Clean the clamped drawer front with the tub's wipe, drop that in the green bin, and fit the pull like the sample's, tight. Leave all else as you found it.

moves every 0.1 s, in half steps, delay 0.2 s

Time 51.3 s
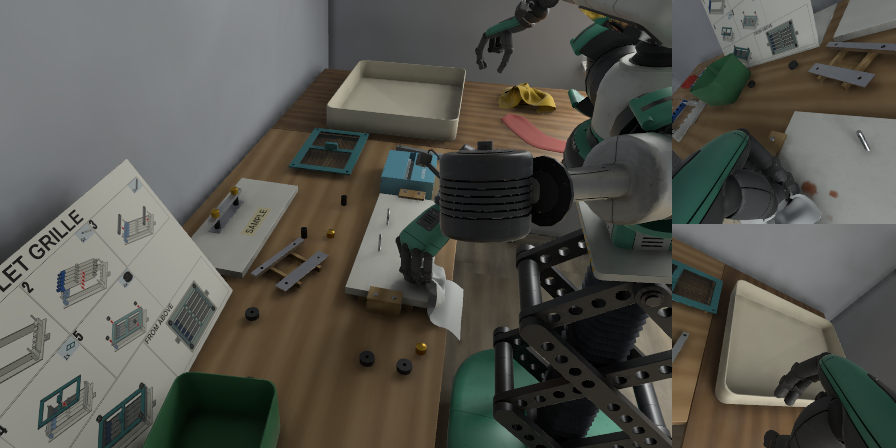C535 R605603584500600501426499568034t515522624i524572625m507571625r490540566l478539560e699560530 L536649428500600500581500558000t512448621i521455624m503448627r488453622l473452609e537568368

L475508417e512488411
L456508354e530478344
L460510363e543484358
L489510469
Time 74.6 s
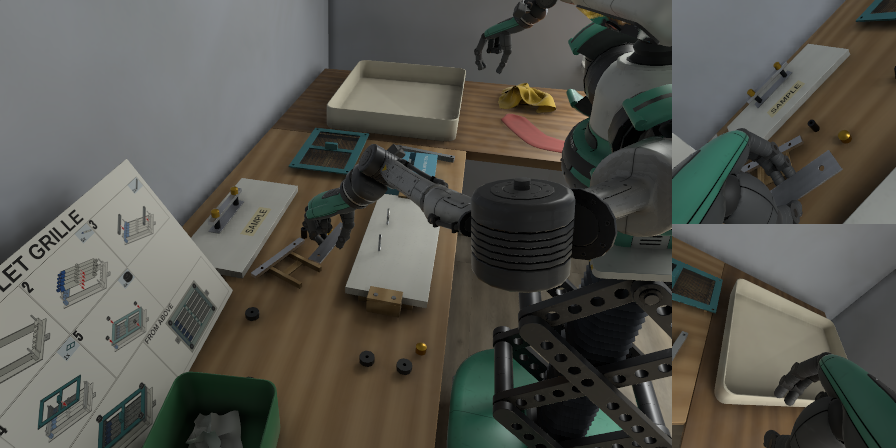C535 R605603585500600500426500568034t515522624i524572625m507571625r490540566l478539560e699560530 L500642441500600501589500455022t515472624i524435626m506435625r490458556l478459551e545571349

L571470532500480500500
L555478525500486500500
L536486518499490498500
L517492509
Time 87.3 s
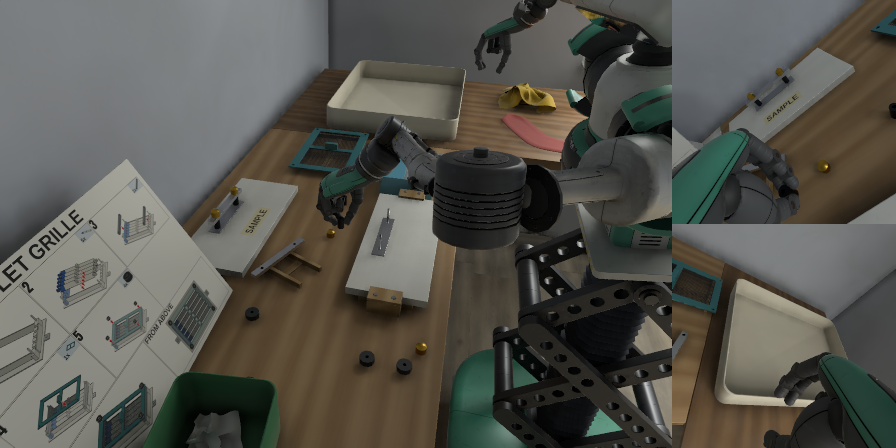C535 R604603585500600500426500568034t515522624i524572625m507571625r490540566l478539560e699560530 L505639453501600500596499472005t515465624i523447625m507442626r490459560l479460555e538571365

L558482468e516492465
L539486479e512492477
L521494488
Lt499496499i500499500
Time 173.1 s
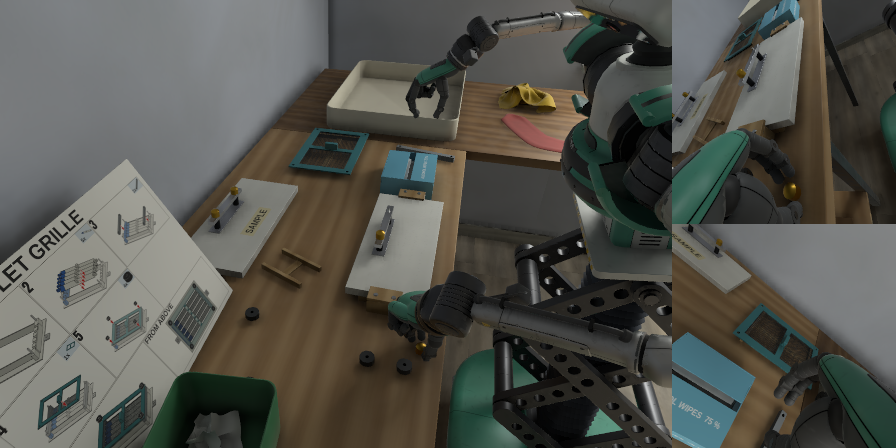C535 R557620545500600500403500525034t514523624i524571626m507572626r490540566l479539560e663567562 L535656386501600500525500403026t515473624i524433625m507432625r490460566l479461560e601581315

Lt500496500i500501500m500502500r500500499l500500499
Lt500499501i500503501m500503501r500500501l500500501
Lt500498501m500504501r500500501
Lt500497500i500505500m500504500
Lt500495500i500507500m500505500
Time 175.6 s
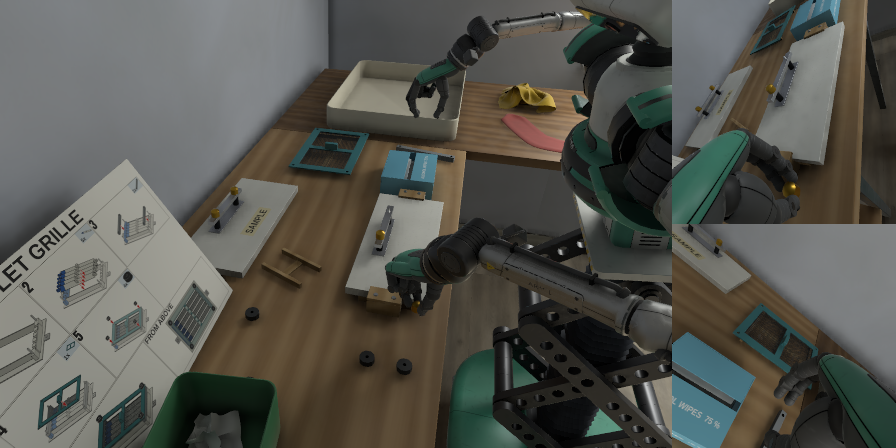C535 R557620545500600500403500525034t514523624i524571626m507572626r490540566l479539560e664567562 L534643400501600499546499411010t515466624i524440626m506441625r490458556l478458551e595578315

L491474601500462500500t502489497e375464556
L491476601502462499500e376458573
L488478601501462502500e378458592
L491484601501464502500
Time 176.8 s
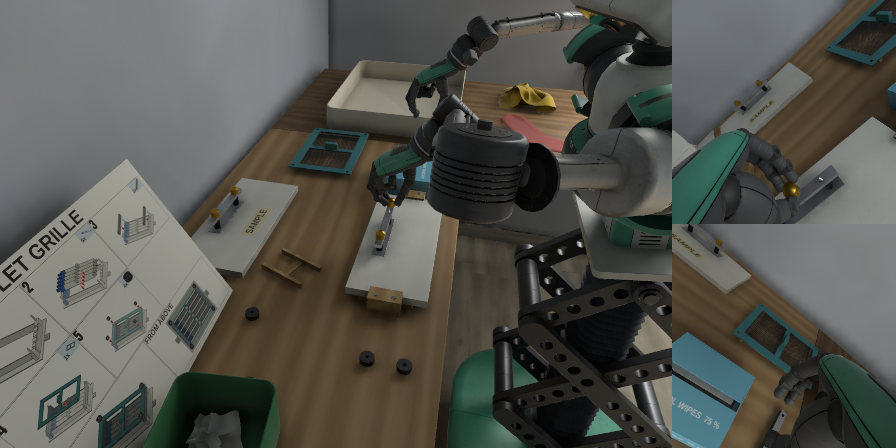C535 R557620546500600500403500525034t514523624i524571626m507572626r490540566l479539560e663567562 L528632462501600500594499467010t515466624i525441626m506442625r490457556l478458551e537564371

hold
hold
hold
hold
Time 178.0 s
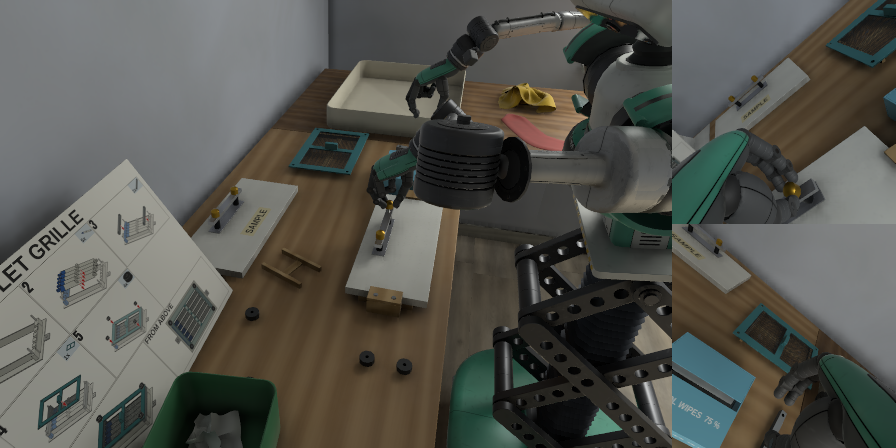C535 R557620545500600500403500525034t514523624i524571626m507572626r490540566l479539560e663567562 L528638468501600500596499473010t515466624i525441626m506442626r490457556l478458551e535568379

Li498508497m500503498
hold
hold
L500502500502524499500t503488496m500504498
L500502500502552499500t503487496i498508497e508490455
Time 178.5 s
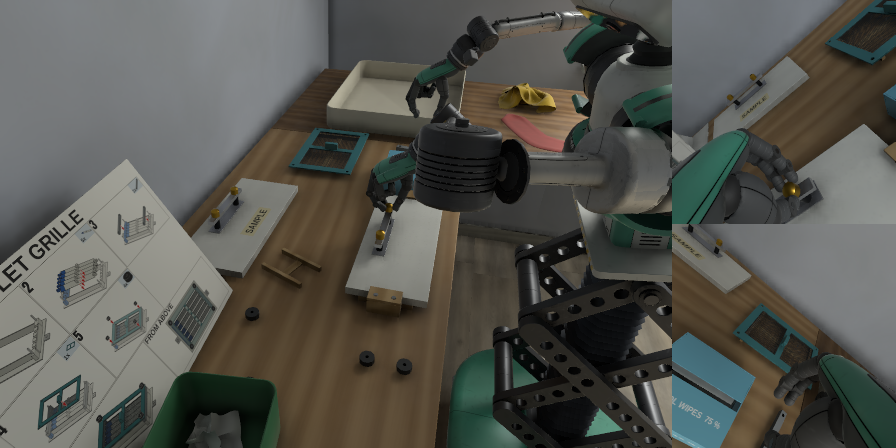C535 R557620545500600500403500525034t514523624i524571626m507572626r490540566l479539560e663567562 L528640468501600500596499473010t515466624i524441626m506442625r490457556l478458551e535569380

L500502500500580500500t503485495i498509497m500505498
L501500502500596500500t503483495i498510497
L501502502500594500500t503485495i498509497e514480454
L501502502502586499500t503484495i497510497e512464477
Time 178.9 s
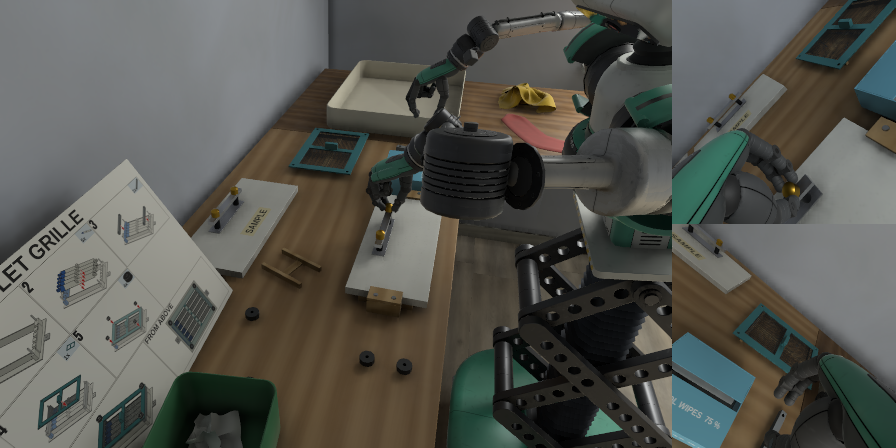C535 R557620545500600500403500525034t514523624i524571626m507572626r490540566l479539560e663567562 L528640468501600500582499443009t515466624i524442625m506442625r490457556l478458551e537567372

L501500502502578499500t503482494i497511496m500506497
L501500502502572499500
L501500502502568499500
L501500502502568499500e494530506
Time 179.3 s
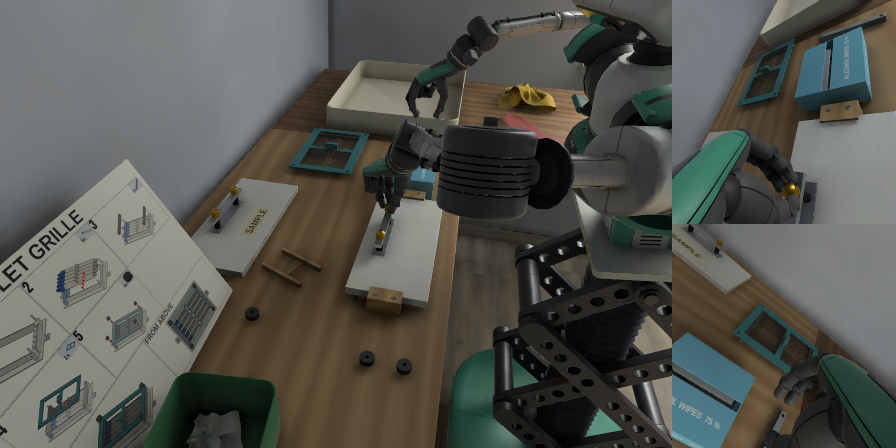C535 R557620545500600500403500525034t514523624i524571626m507572626r490540566l479539560e663567562 L528640468501600499532499405009t515466624i523441626m506442625r490457556l478458551e539562365

L502500503500574500500
L502498503500582500500
L502498503502592499500
L502498503502602499500e485542568
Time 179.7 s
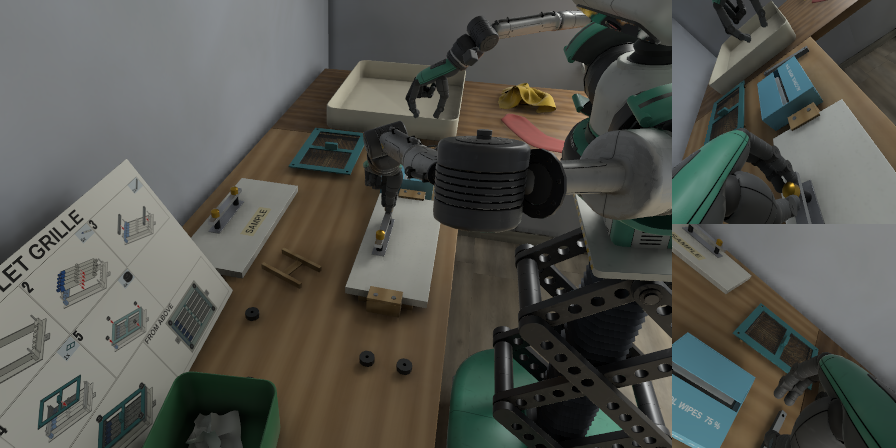C535 R557620545500600500403500525034t514523624i524571626m507572626r490540566l479539560e663566562 L528640468501600499483499402009t515466625i523442626m506443624r490457556l478458551e538567366

L502498503503608501500m500504498
L503498505501612502500e490516604
L505498504500612500500
L505498504500612500500e505500614
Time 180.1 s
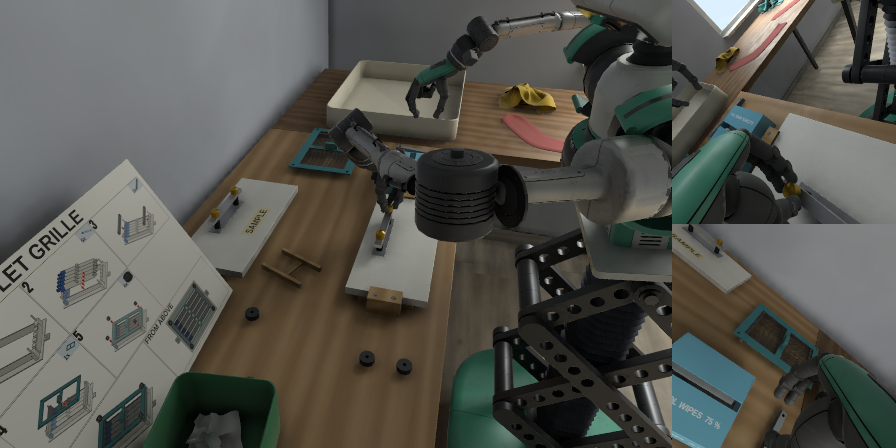C535 R557620545500600500403500525034t514523624i524571626m507572626r490540566l479539560e663567562 L528640468501600500423501436009t516467625i523442626m506443624r490457556l478458551e535577379

L505498504498610501500t500481493m500503499
L504498502499610503500e517490595
L504498502499612503500
L504498502499612503500t498482493e520484568
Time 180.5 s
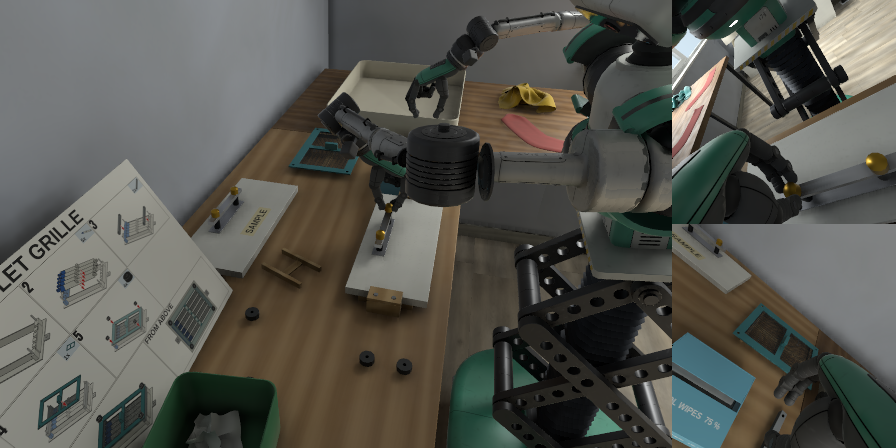C535 R557620545500600500403500525034t514523624i524571626m507572626r490540566l479539560e663567562 L528640468501600501401501511009t517467625i524441626m506443624r490457556l478458551e536578400

L505498501497604502500t499489497i499507498m500502500
L505498501497586502500t500499500i500502500m500501500
L504498502498560501500t500501500i499500500m500499500e506504513
L503500501499530503500t499501500i499499500
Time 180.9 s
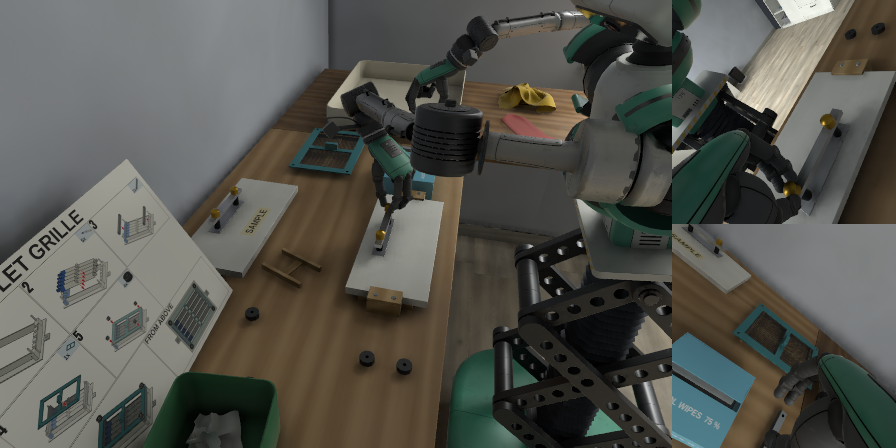C535 R557620545500600500403500525034t514523624i524571626m507572626r490540566l479539560e663567562 L528640468501600501431500572009t517466624i524440626m506443624r490457556l478458551e539575414

L500500500499510503500t500502500i499499499m500497500
Lt500503500i500499499m500497500
Lt499507500i500494499m500492500r500502502l500501502
Lt499508500i500490499m500490501r500501504l501502503
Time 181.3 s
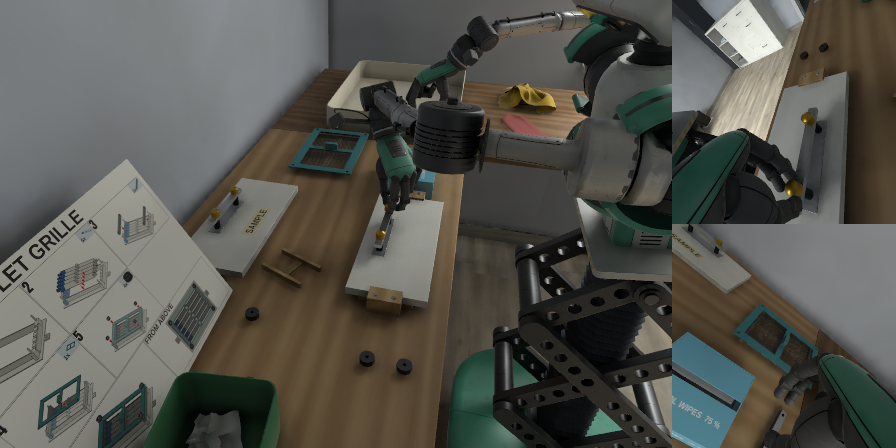C535 R557620545500600500403500525034t514523624i524571626m507572626r490540566l479539560e664567562 L529640468502600501461500592014t517468625i524437626m506441625r490457556l478458551e540576415

Lt498506500i500493500r500503504l501502506
L499498498i500498500r500501505l500501504
Ll500500502
Lr500500504l500500502
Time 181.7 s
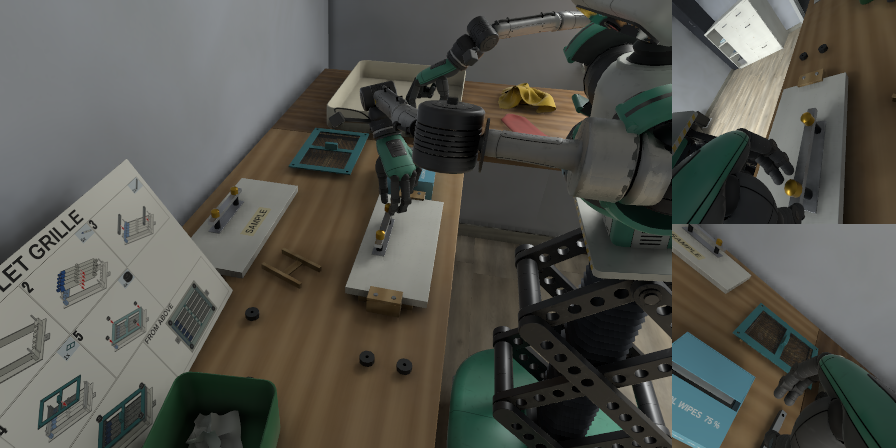C535 R557620546500600500403500525034t514523624i524571626m507572626r490540566l479539560e664567562 L529640468501600500461500592031t516476625i524429625m506431625r490459559l479460555e540576415

Lr500500502
Lr500500502
L502498499500498500500r500500502l501500501
L502498499500482500500e498498501
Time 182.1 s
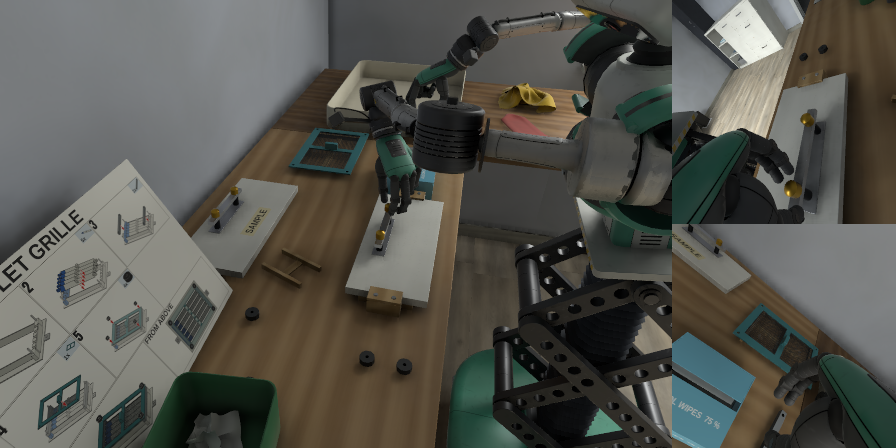C535 R557620546500600500403500525034t514523624i524571626m507572626r490540566l479539560e663567562 L528640468501600500461500592032t515477625i524429625m506430626r490460564l478461558e540576415

L500500500500458500500l500500501e499492498
L497500499500430500500
L499498498500408500500e489510469
L501500497499396498500
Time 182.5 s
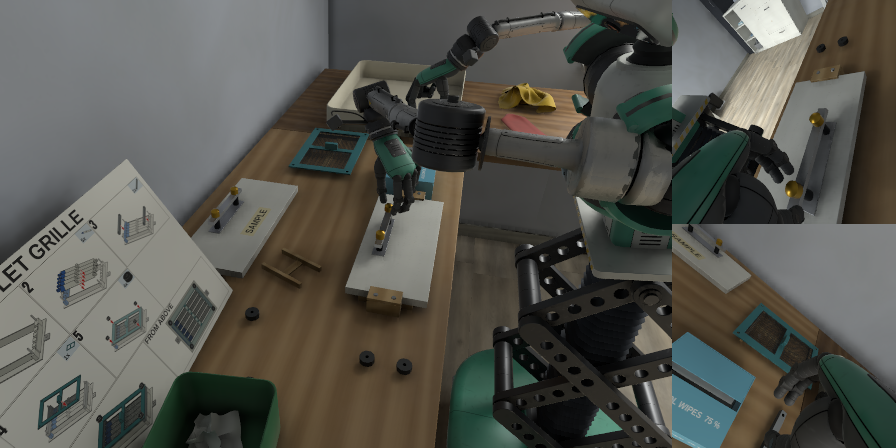C535 R557620546500600500403500525034t514523624i524571626m507572626r490540566l479539560e663567562 L528640468500600500443500582032t515477625i524429625m506430626r490460566l479461559e540575415

L499498498500394500500e480512432
L499500498502394499500
L499498498502392499500
L500498500502392499500
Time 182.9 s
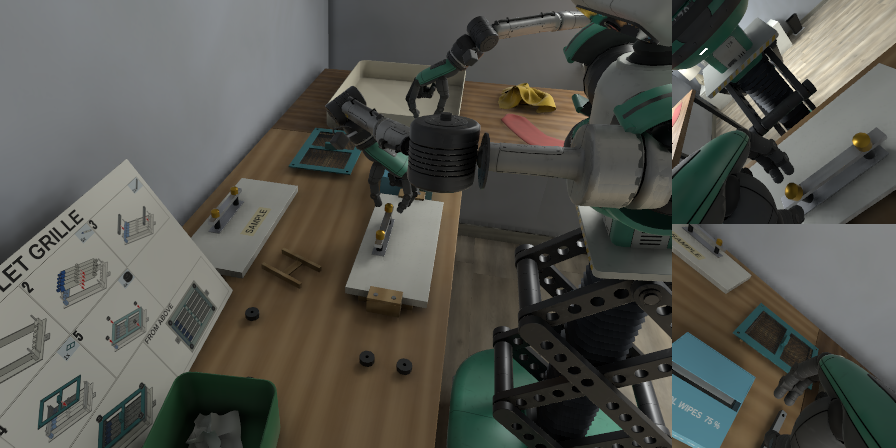C535 R557620545500600500403500525034t514523624i524571626m507572626r490540566l479539560e663567562 L528640468500600499402500521032t515477625i524429625m506430626r490460566l478461559e537577405

L502500499500394500500e498500396
L501500497500394500500
L501498497500394500500e510480401
L502500499502396499500
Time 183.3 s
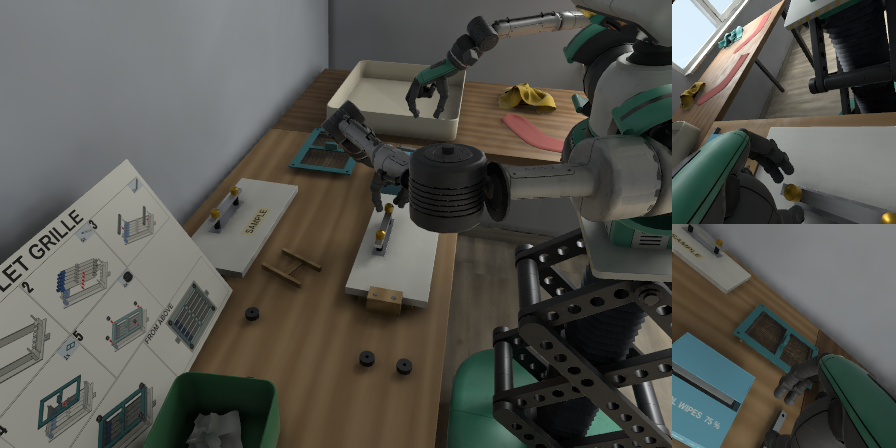C535 R557620545500600500403500525034t514523624i524571626m507572626r490540566l479539560e664567562 L528640468501600499416500446032t515477625i524429625m506430626r490460566l478461559e535579385

L500500500503400501500e515458432
L500500500501408502500
L502498499501420502500
L504500500500426500500e507462489
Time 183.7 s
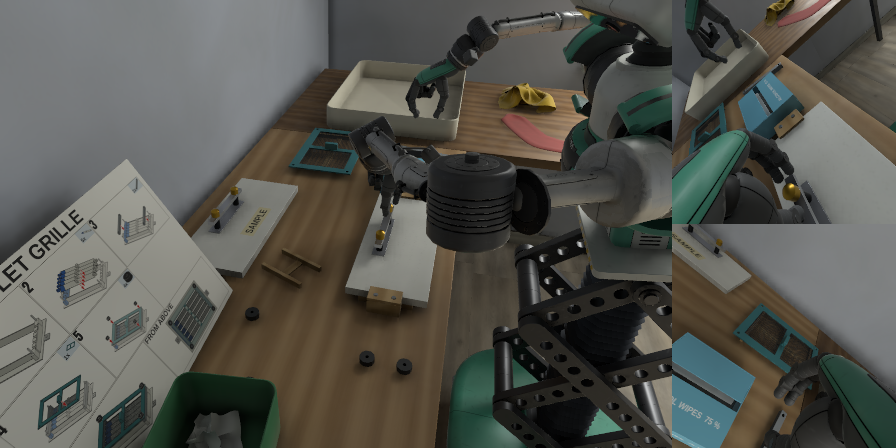C535 R557620545500600500403500525034t514523624i524571626m507572626r490540566l479539560e664567562 L528640468501600499475500403032t515477625i524429625m506430626r490460566l478461559e537573368

L502500499500428500500e504498488
L500500500500424500500e500542488
L497500499500418500500e497558499
L497500499500408500500
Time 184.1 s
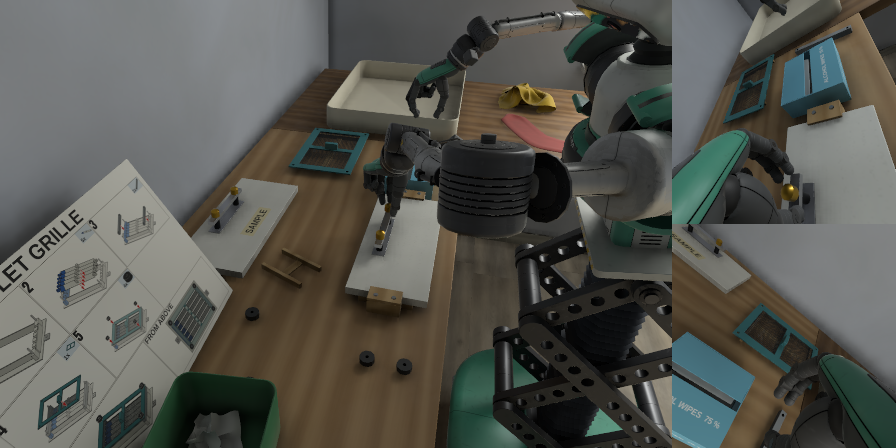C535 R557620546500600500403500525034t514523624i524571626m507572626r490540566l479539560e663567562 L528640468501600499527499404032t515477625i524429625m506430626r490460566l478461559e539566364

L498496501501400502500
L498500501499394503500
L498498501498392501500t500496500i500503500m500503500e482516590
L500500500497392499500t500493500i500505500m500506500
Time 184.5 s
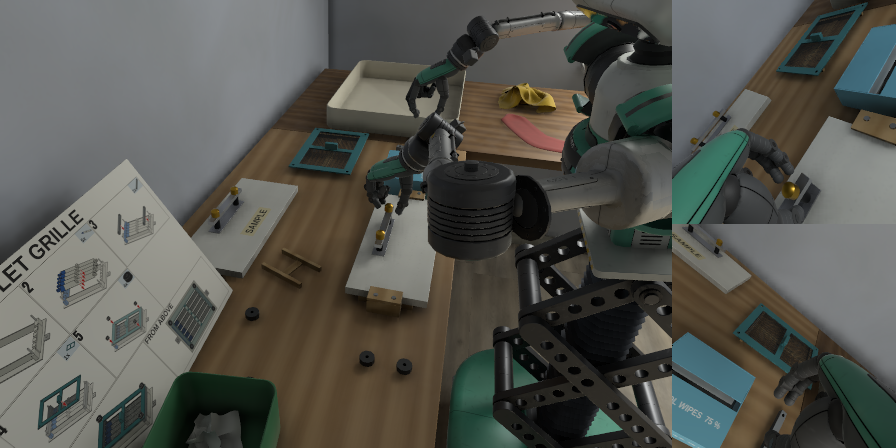C535 R557620545500600500403500525034t514523624i524571626m507572626r490540566l479539560e663567562 L528640468501600501581499442032t515477625i524429625m506430626r490460566l478461559e537576367

L500500500497392499500i500505500e494520602
L502500499497392499500t500494500i500505500m500506500e499502603
L502500499496394500500t500495500i500505500m500506500e504468600
L502498499496410500500t500494500i500505500m500506500e508450584
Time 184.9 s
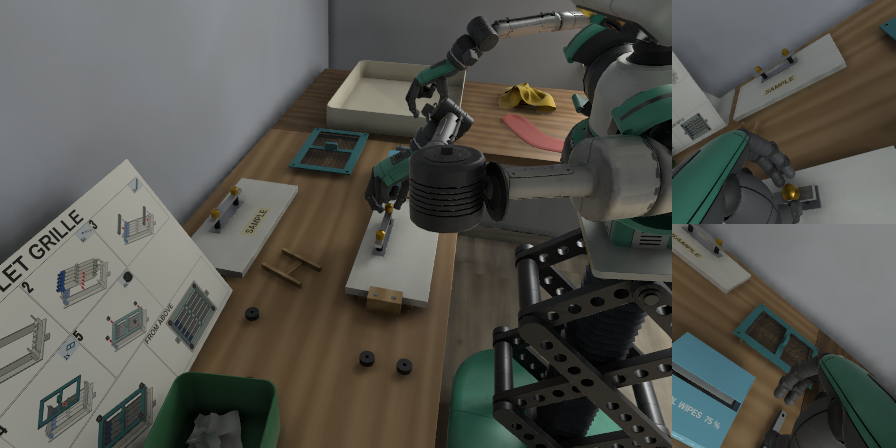C535 R557620545500600500403500525034t514523624i524571626m507572626r490540566l479539560e663567562 L528640468501600502599498516020t515471625i524435625m506436626r490460566l478461559e535580386

L502496499497430499500t500499500i500506500m500506500e511450565
L502498499497458499500t500500499i500506500m500501499
Li500504500
Lt501489498i499502499m500505498r500500499
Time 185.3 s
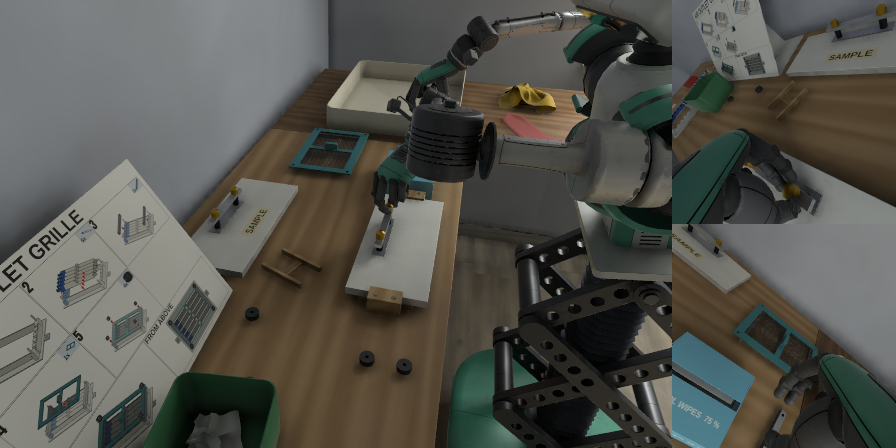C535 R557620546500600500403500525034t514523624i524571626m507572626r490540566l479539560e663567562 L528640468500600501573499569013t515469625i524441626m506441627r490460566l478461559e536572403

Lt502483495i499505497m500508497r500500497l501500497
Lt502485496
Lt502484495i499507497r500500497
L499498498500510500500t501485496i498507498m500508497r500500497l501500498e500488496
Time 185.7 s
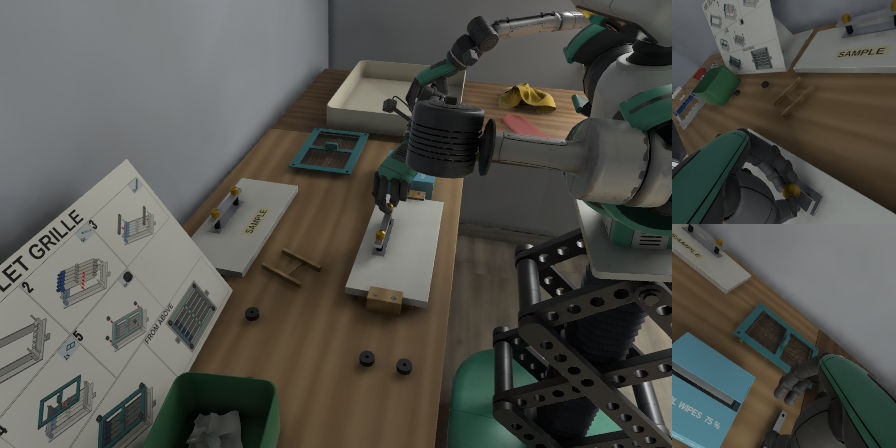C535 R557620545500600500403500525034t514523624i524571626m507572626r490540566l479539560e663567562 L528640468501600500571500571010t515467625i524441625m506442626r491460564l479461558e537571405

L499498498500532500500l500500498e497480479
L500498500502560499500r499500497l500500498
L500500500502586499500l500500498e493472441
L498500501500600500500t501484494r500499497l500499498
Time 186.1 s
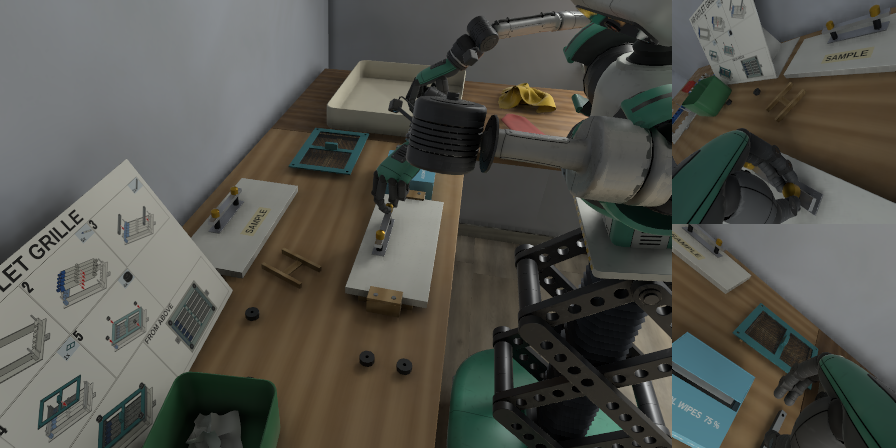C535 R557620546500600500403500525034t514523624i524571626m507572626r490540566l479539560e664567562 L528640468501600500581499559010t515467625i524441626m506442626r491460561l479460555e536569403

L498500501500604500500t502482494i498508497m499509496l500499498e498472415
L500500500502606499500t502480493i498509497r500499498l500499498
L500500500502606499500t502479492m499510495e509482406
L500500500503606501500t502479493r499499499l500499499
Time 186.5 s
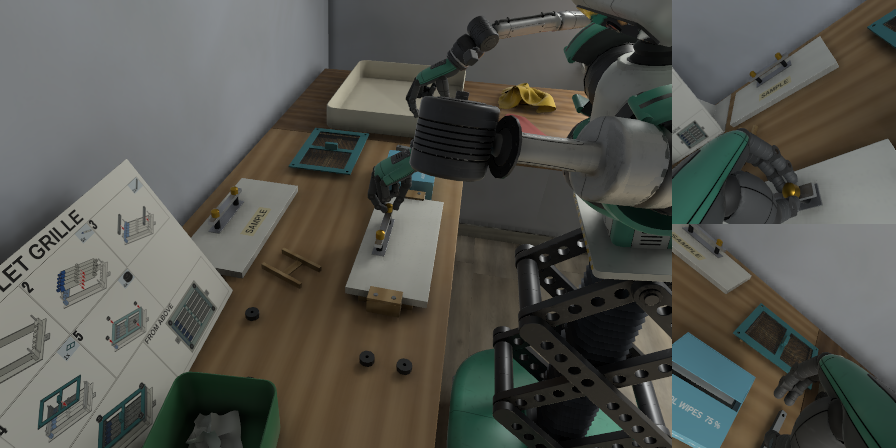C535 R557620545500600500403500525034t514523624i524571626m507572626r490540566l479539560e663567562 L528640468501600500600499490009t515467625i523442625m506443626r490459558l478459552e535564389

L500500500502606499500t501480493e516488422
L501500502500600500500e516478449
L501500502502584499500i498510496r500499499e513468478
L503500501502568499500
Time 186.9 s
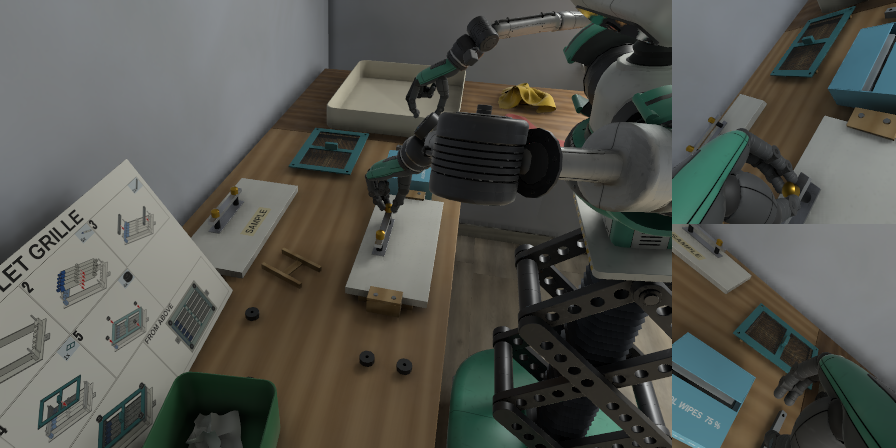C535 R557620545500600500403500525034t514523624i524571626m507572626r490540566l479539560e663567562 L528640468501600499565499424009t516466625i524441626m505443625r490458557l478458551e538561370

L503500501502562499500
L503500501500562500500e498506501
L501498502500562500500
L501498502502560499500
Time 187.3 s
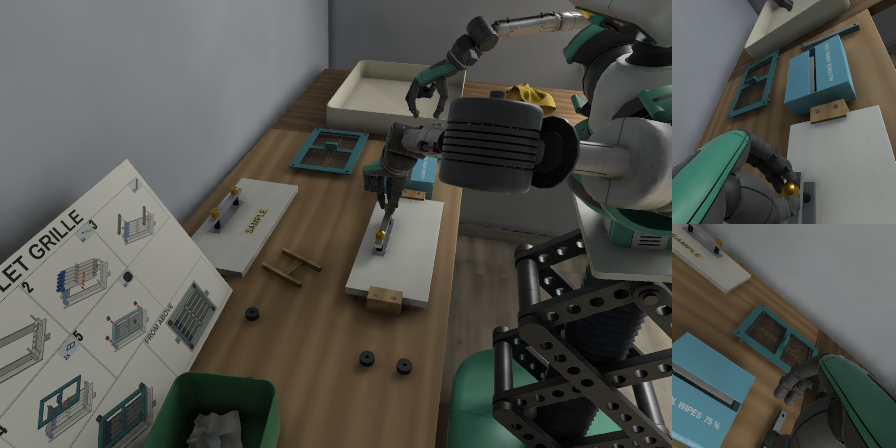C535 R557620546500600500403500525034t514523624i524571626m507572626r490540566l479539560e663567562 L528640468501600500520499402009t515466625i523441625m505443625r490457556l478458551e540556367

L503498501502566499500e489562502
L503498501502580499500
L504498502502592499500e486552543
L503496501503600501500t500480493m501508496
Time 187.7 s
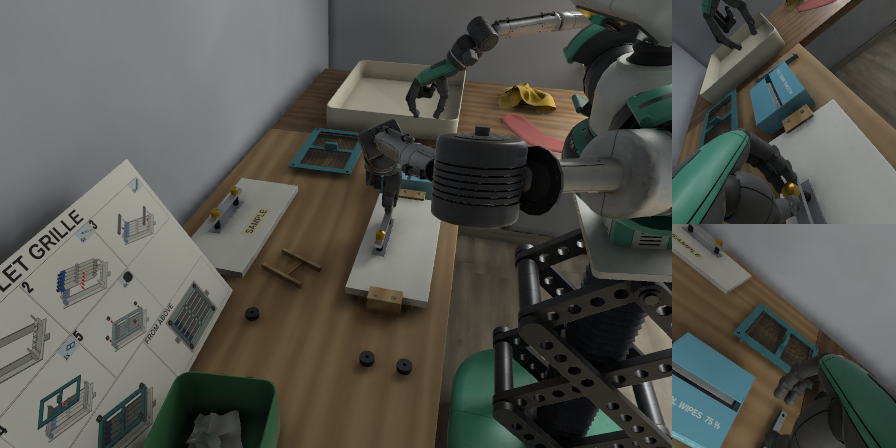C535 R557620545500600500403500525034t514523624i524571626m507572626r490540566l479539560e663567562 L528640468501600499474500404009t515466625i523441625m505443625r490457556l478458551e538566367

L503496501501606502500
L503498501500608500500e492518596
L504498500500608500500
L503496501500608500500e505500605
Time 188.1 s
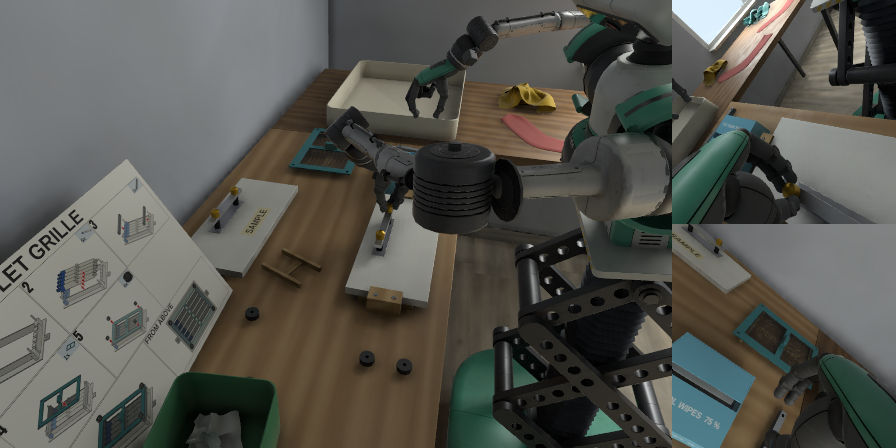C535 R557620545500600500403500525034t514523624i524571626m507572626r490540566l479539560e663567562 L528641468501600500416501445009t515466625i523442625m506442626r490457556l478458551e535576379

L503498501499608503500
L502498499499608503500e517492590
L502498499499608503500
L502498499498608504500e520484565
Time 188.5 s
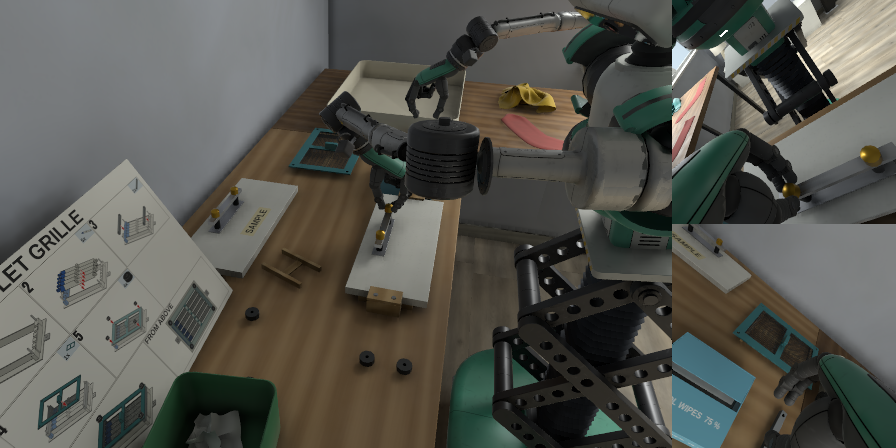C535 R557620545500600500403500525034t514523624i524571626m507572626r490540566l479539560e663567562 L528641468501600501402501520009t515467625i523442625m507443625r490457556l478458551e536577400

L502498499498604504500t500485496i499506498m499506498
L502498499497586502500t500496499i500502499m500502499
L502498499498564501500t500501500i500499500m500499500
L502498499499536503500t499501500i500499500m500498500
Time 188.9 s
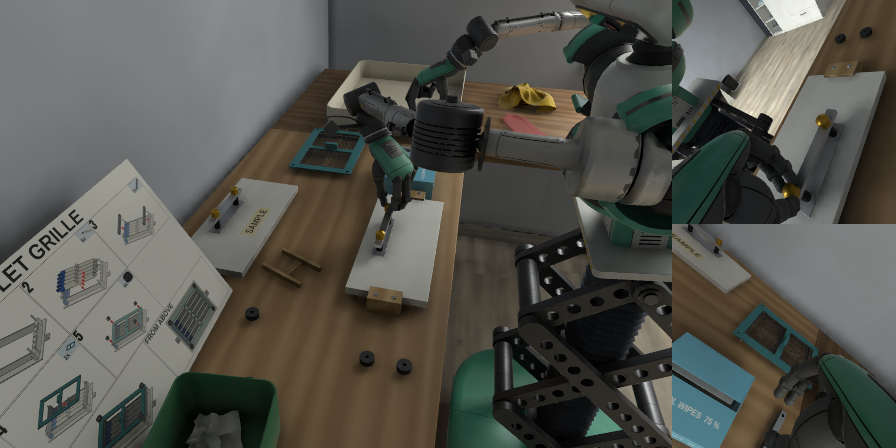C535 R557620546500600500403500525034t514523624i524571626m507572626r490540566l479539560e663567562 L528640468502600501442500581010t515467625i524442625m506443626r490457556l478458551e539574413

L499498498t499501500i499498500m500497500
Lt499501500i499498500m500497500
Lt500505499i500494500m500493500r500501502l500501501
Lt500509499i500490500m500490500r500501504l501502503
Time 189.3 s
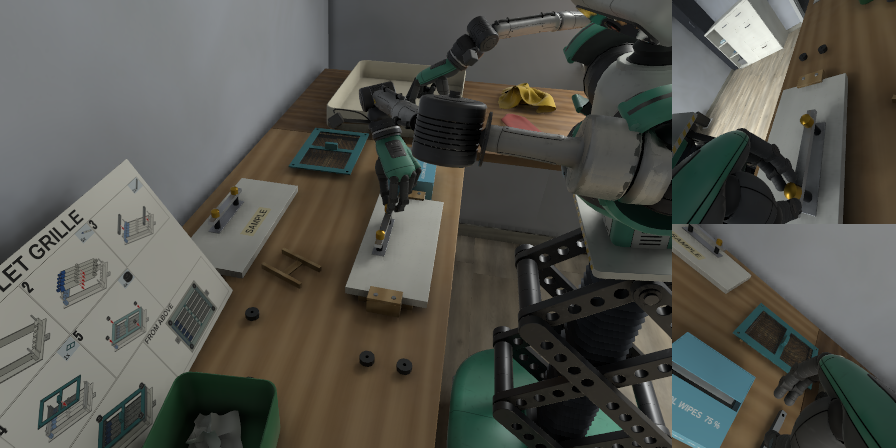C535 R557620545500600500403500525034t514523624i524571626m507572626r490540566l479539560e663567562 L528640468501600500461500592015t515470625i523439625m506440626r490457556l478458551e540573415

Lt500507499i501493500l501502506
Lt500503500r500501506
L500500500500496500500l500500502
L500500500500476500500r500501505l500500502
